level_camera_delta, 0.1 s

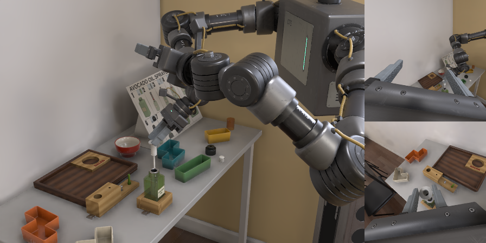R -89 641 1311, -68 70 -21, -29 0 96, 33. L -41 272 973, -47 7 88, 82 41 40, 110. Camera 1646, 0 40 91, 100 -1 0

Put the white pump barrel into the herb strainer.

R500514499500500500494 L500500501
